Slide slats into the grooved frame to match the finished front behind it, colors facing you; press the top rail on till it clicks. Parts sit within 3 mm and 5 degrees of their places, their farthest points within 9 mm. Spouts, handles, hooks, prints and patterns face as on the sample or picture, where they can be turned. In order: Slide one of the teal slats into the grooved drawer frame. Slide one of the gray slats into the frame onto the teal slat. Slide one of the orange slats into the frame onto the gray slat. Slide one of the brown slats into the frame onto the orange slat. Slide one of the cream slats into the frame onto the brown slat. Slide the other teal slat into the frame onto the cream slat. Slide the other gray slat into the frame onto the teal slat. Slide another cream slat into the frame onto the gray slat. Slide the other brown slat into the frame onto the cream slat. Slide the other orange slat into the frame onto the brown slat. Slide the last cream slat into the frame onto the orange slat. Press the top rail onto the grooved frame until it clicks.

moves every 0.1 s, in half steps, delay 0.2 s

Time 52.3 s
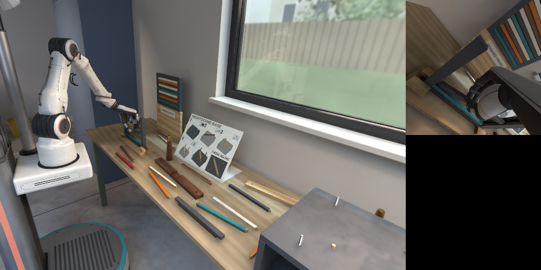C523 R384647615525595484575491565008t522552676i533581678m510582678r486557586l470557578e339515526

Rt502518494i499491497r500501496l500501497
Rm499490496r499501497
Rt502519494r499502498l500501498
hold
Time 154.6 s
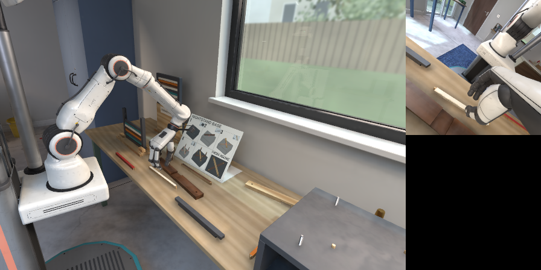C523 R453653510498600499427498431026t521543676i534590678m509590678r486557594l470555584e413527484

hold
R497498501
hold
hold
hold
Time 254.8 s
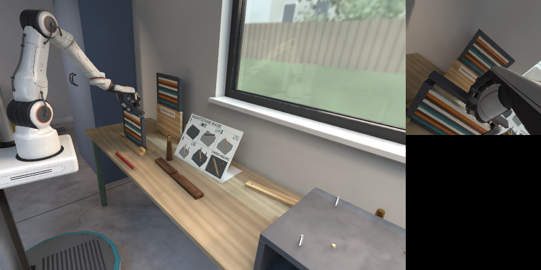C523 R386606613524595519571469564016t522549676i533586677m508586677r486561579l469559572e337491496

R492506504
R494502501503500502500
R498502499505500503500t502526490
R499504497505500503500
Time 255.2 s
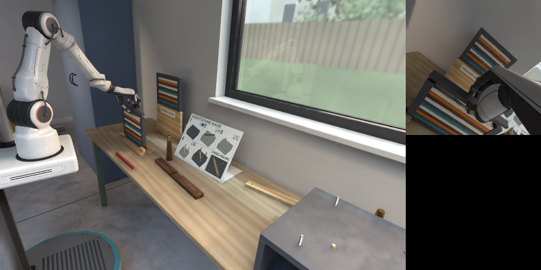C523 R386609613525595518570470564016t522549676i533586677m508586677r486561579l469559572e337492498

R498504496503500502500
R494504491
R490504486
R492504490499500504500
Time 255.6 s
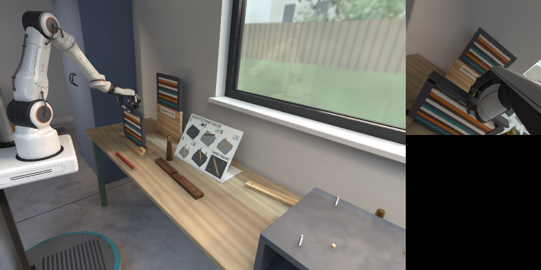C523 R386610613523595521571469563016t522549676i533586677m508586677r486561579l469559572e337491498

R499500494496500507500
R506500499489500512500
R511500502485500519500t502526490m500485493
R511498505484500520500
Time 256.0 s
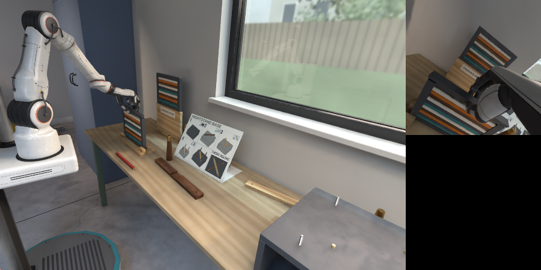C523 R385610612521596520572471563016t522549675i533587677m508587677r486561579l469559572e337491497

R508496506485498519500
R505496503489498512500t501527490
R503498499
hold
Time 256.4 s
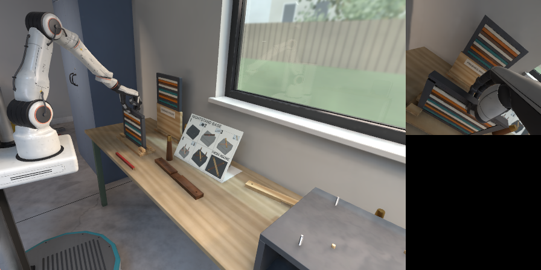C523 R386611613507599508575489566016t522549675i533586677m509586677r486561579l469559572e339492499

hold
hold
hold
R499500497t501530489i498486496m499484493
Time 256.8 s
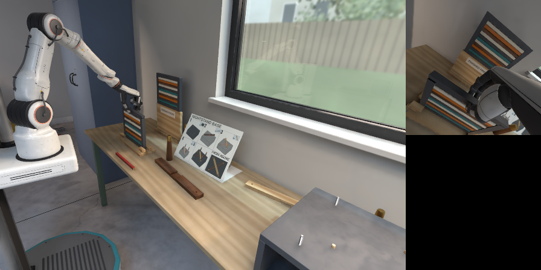C523 R386611613505600506574492566016t522549675i533586677m509586677r486561579l469559572e340493500

R498504496t502532487i498485495m499483492
R498510496
R499514497
R499516497
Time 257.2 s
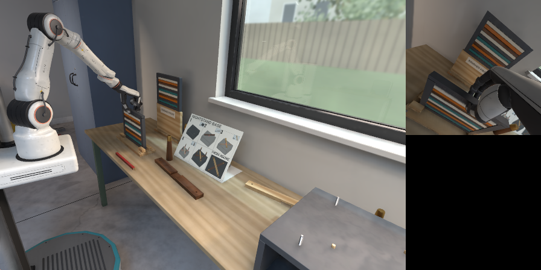C523 R386612613505600506575492566016t522549675i533586678m510586677r486561579l469559572e340493500

R499522497
R499528497499500502500
R499530497t503533487i498485495m498485494
R499530497
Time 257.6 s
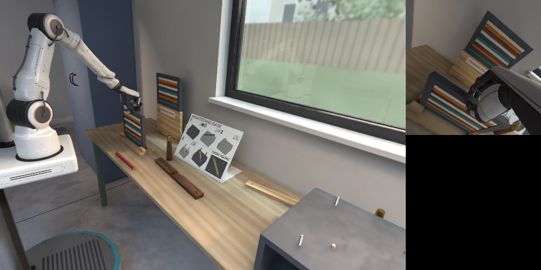C523 R386613613505600507575491566015t522549675i533586677m510586676r486561579l469559572e340493501

hold
R501524496
R501514496
R501508496
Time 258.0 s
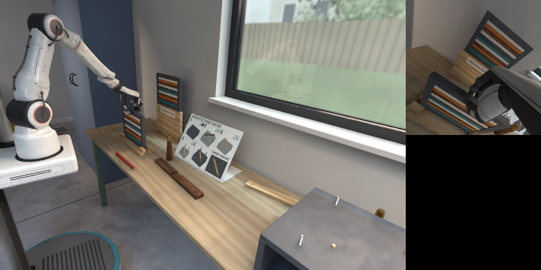C523 R386613613505600507575491566015t522549675i533586677m508586676r486561579l469559572e340493501

R499502497
R499500497
hold
hold
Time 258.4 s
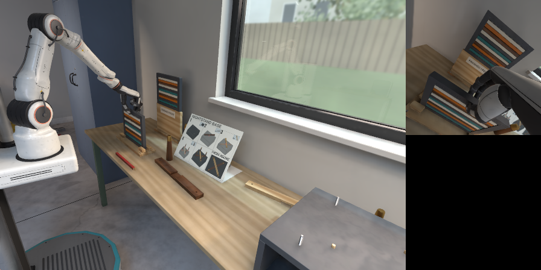C523 R386613613505600506575492566016t522549675i534586678m508586677r486561579l469559572e340493501

R501500496t503526491i498488496m500488495r500501499
R501498496t502519494i498491497m500491497
Rt501514496i499494498m500493498
R499496497t500511497i499495498m500494498
R499494497t500509497i500496498m500495498
R499494497t500508498i500497499m500496499
R499490497t500507498
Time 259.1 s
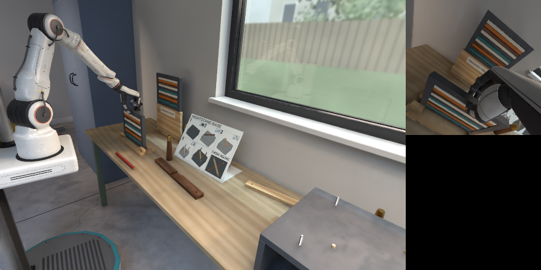C523 R386613613505600506575492566017t522548676i533587678m509587677r486561579l469559572e340493500

Rt500506499m500497499
R499490497i499497499
R499492497t500505498
Rt500505498i499498499
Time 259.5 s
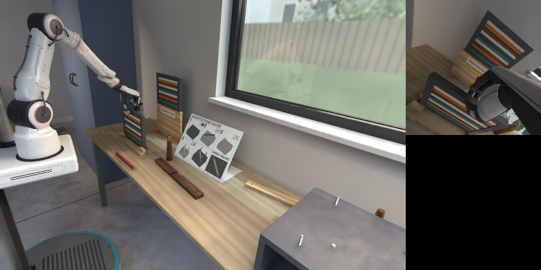C523 R386612613505600506575493566018t522548676i534587678m509587678r486561579l469559572e340493500

hold
Rt500504499i500499500m500497499
Rt500501500m500499500
R499494497t500499500i500501500m500501500
Rt500499500m500501500
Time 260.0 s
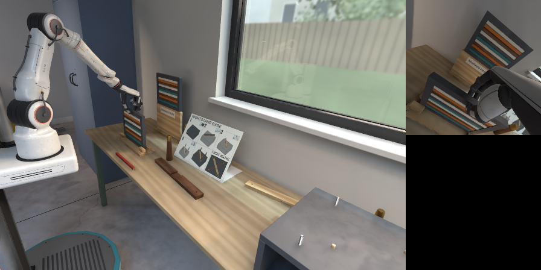C523 R386612613504600506575492566019t522547676i533588678m509587678r486561579l469559572e340492500

R499496497t500498500i500502500m500502500
R499490497t500498500i500503500m500503500
R499480497t500494500i500506500m500506500r500499502l500499502
R499464497t500488500i500511500m500511499
